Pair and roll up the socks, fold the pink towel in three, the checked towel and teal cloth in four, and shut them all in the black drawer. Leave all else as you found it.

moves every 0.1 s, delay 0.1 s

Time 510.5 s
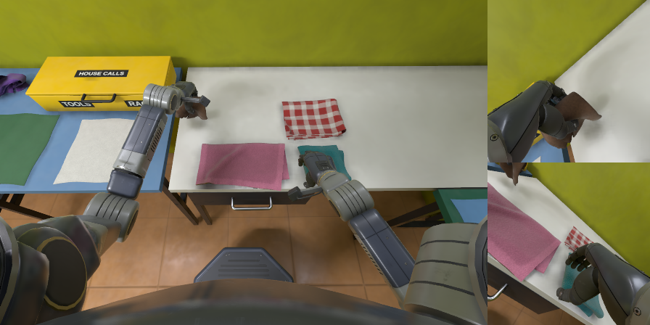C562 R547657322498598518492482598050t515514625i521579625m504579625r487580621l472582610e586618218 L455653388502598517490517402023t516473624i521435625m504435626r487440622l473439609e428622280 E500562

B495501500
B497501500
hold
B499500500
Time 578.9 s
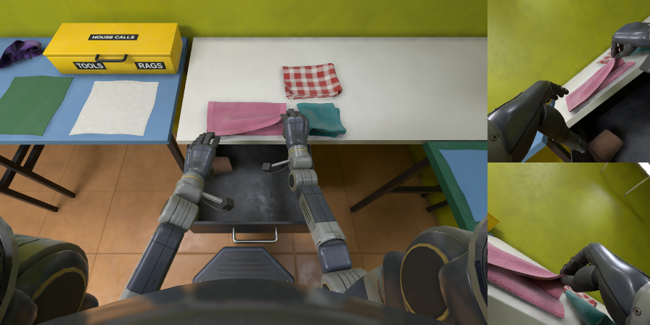C562 R535653373495548588497412548000t516540625i524551626m504551625r488546622l472549609e553632242 L476650334510582556485557419096t515512623i521396625m504394625r487393622l473399604e440623211 E500562

R500508495496501500500
R501508495496501500500
R500507496496501500500
R500506497494501500500
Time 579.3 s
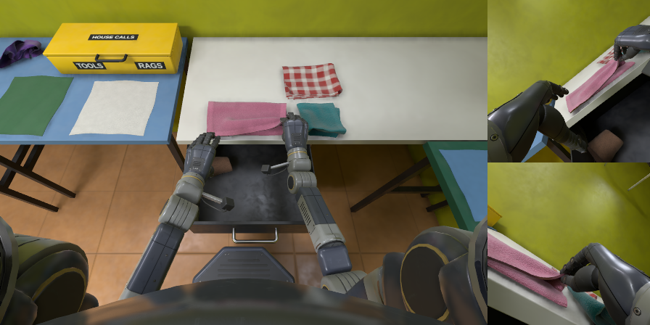C562 R536656371496553585497415553000t516540625i524551626m504551625r488546622l472549609e552632241 L476650334510582556485557419096t515512623i521396625m504394625r487393622l473399604e440623211 E500562

R500506497492501500500
R501505497491501499500
R500504497492501499500
R500502497493500500500
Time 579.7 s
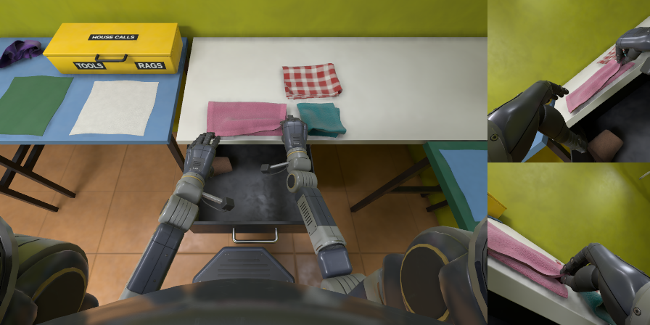C562 R536659370498562578498422562000t516540625i524551626m504551625r488546622l472549609e552632239 L476650334510582556485557419096t515512623i521396625m504394625r487393622l473399604e440623211 E500562

R500501497494500500500
R500501498495500500500
R499501499497500500500
hold
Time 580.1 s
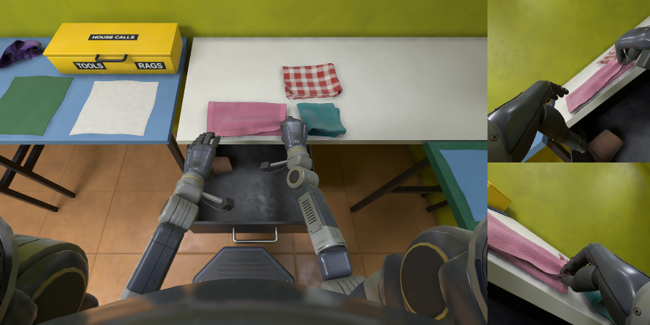C562 R536660369498569572498427569000t516540625i525551626m504551625r488546622l472549609e552632239 L476650334510582556485557419096t515512623i521396625m504394625r487393622l473399604e440623211 E500562

R500499499
hold
hold
hold
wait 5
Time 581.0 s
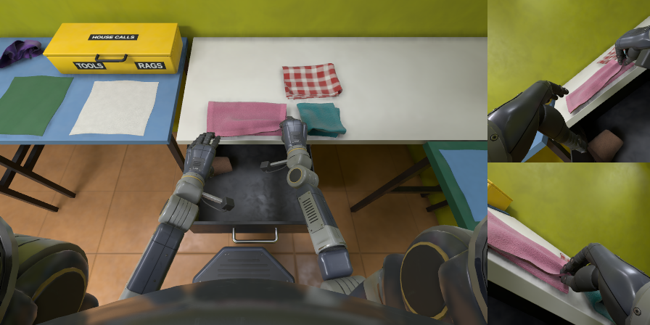C562 R536660369498569572498428569000t516540625i525551626m504551625r488546622l472549609e552632239 L476650334510582556485557419096t515512623i521396625m504394625r487393622l473399604e440623211 E500562

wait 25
Re496500500
hold
hold
Re495500500
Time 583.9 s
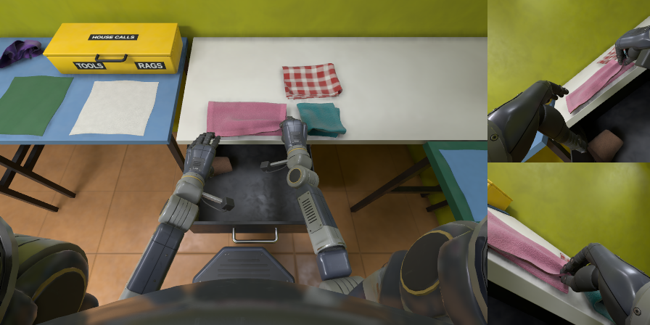C562 R536660369498569572498428569000t516540625i525551626m504551625r488546622l472549609e551632239 L476650334510582556485557419096t515512623i521396625m504394625r487393622l473399604e440623211 E500562

hold
Re493500500
R500499499500500500500
R501499500
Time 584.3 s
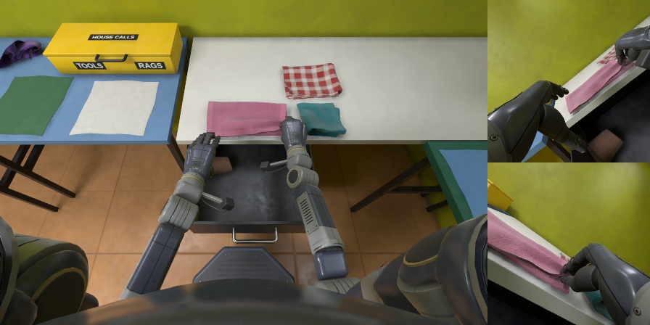C562 R536660369498569572498428569000t516540625i525551626m504550625r488546622l472549609e548632238 L476650334510582556485557419096t515512623i521396625m504394625r487393622l473399604e440623211 E500562

Re494499500
hold
Re492499499
hold
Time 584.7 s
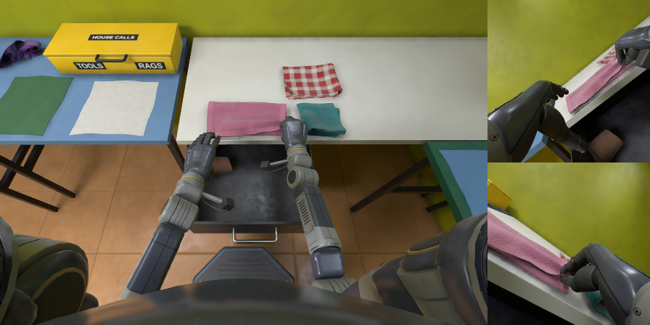C562 R536661369498569572498428569000t516540625i525551626m504550625r488546622l472549609e545632239 L476650334510582556485557419096t515512623i521396625m504394625r487393622l473399604e440623211 E500562

Re493500500
hold
Re493499500
hold
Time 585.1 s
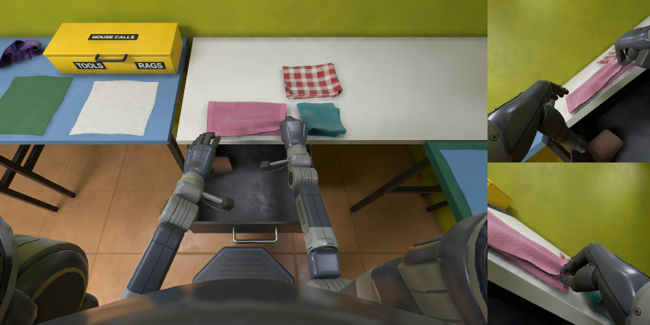C562 R536660369498569572498428569000t516540625i525551626m504550625r488546622l472549609e543631238 L476650334510582556485557419096t515512623i521396625m504394625r487393622l473399604e440623211 E500562

Re493499500
hold
Re492499500
hold
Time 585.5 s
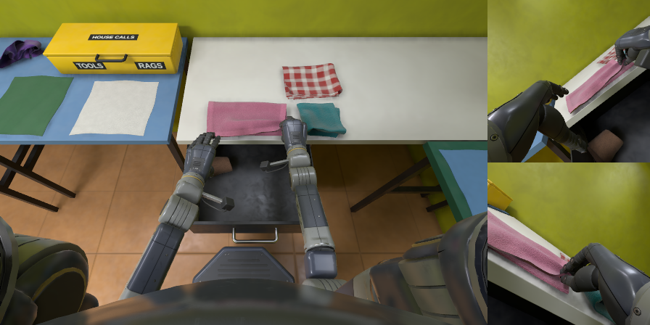C562 R536660369498569572498428569000t516540625i525551626m504550625r488546622l472549609e540631239 L476650334510582556485557419096t515512623i521396625m504394625r487393622l473399604e440623211 E500562

Re491498500
Re490498500
R500500499499500500500 L500499500t500489502i500506501m500506500r500506500l499506503
R500500499497500500500 L500499504500499500500t500483502i500512501m500512500r500512500l500511505
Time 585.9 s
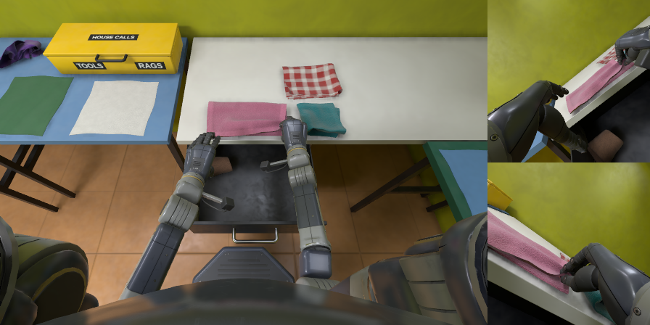C562 R536661369498570572498428570000t516540625i525551626m504550625r488546622l472549609e537631239 L477650334510582556485557419096t515510624i521398625m504395625r487395622l473401605e440623211 E500562

R500499499495500500500 L501500508m500512500r500512500l500512504
R500499498492500500500 L501500512501498500500t500490500i500506499m500512500r500512500l500507502
R500499498490501500500e532504504 L501501515500497500500t500491499i500507499m500512500r500512500l500505500
R500498499489501500500 L501501517500497500500t500497499i500509499m500510500r500505500
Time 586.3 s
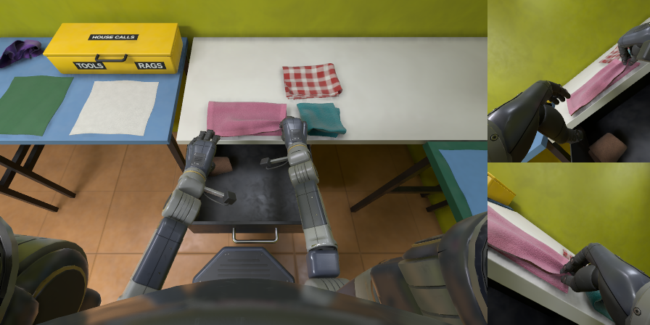C562 R536661369498576565498435576000t516540625i525551626m504551625r488546622l472549609e542631239 L477650338509582557487557419069t515494625i521409626m504410625r487410622l473413609e442625214 E500562

R501498499489501499500e552500516 L502501517500497500500t500496500i500503500m500505500r500505500
R500499499489500499500 L501502516500497500500t499500500m500501500r500503500
R501500499489500500500 L501502515500498500500t500492500i500502500m500501500
R500499499489500500500 L501502514500498500500t500499500
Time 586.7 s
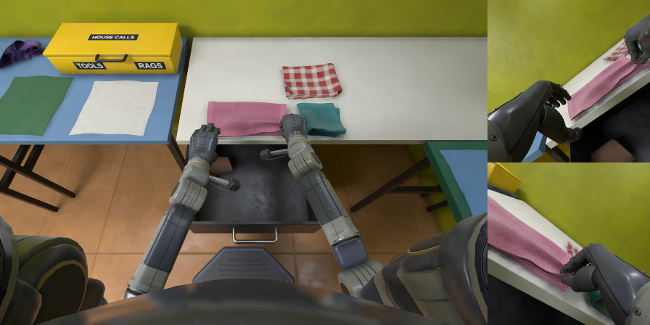C562 R536661368499587550499450587000t516540625i525551626m504550625r488546622l472549609e566631247 L477651347506582557491557418058t515488624i521415626m504417625r487417622l473415609e444629223 E500562

R500499499489501500500 L501503515501498500500t501493500m500503500
R499499500489501500500 L501505516501498500500t500502500m500501500
R499499500489501500500 L501507516500498500500
R500499500489500500500 L501509516t500504500m500499500
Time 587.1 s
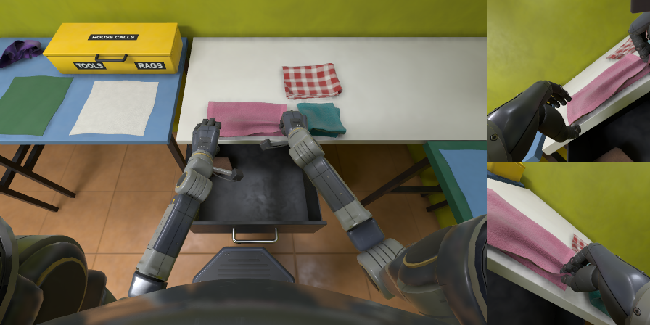C562 R535661368500594534500466594000t516540625i525551626m504551625r488546622l472549609e576627257 L478653354504582557493557418053t515487624i521417625m504419625r487417622l473415609e445631231 E500562

R500499500490500500500 L500510515500499500500
R500500500490501500500 L500511512500498500500
R500500500490501500500 L501512508
R500499500490500500500 L500514504
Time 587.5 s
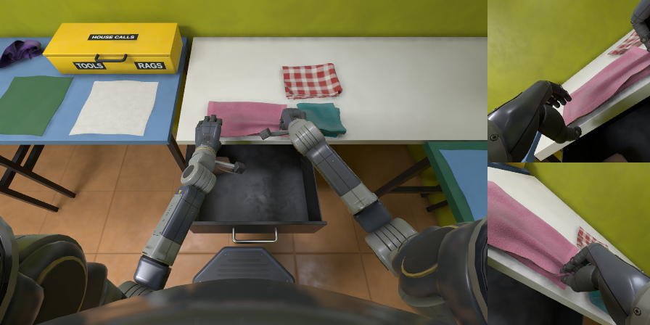C562 R536661368500598521501479598000t516541625i525551626m504551625r488546622l472549609e579624264 L478658359503582557495557418056t515488624i521417625m504418625r487417622l473415609e445632236 E500562

R500500500490500499500t501524490 L500514502
R500501500491500500500e506489520 L500514500
R500500499493500500500 L500513500
R500500499495500500500 L500509499
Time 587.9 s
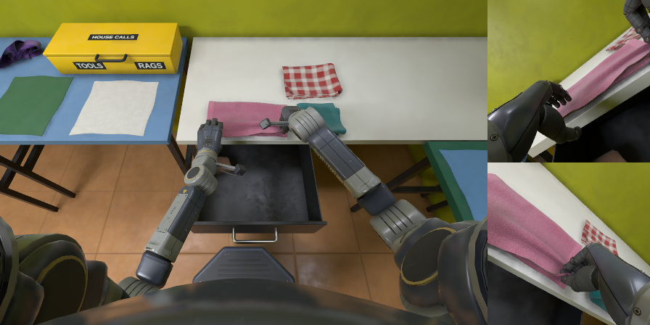C562 R536661367500600508501492600000t516541625i525551626m504550625r488546622l472549609e582620273 L478664361503582557495557418056t515488624i521417625m504418625r487417622l473415609e445632237 E500562

R500500499497500500500 L500505499
L500502499
hold
hold
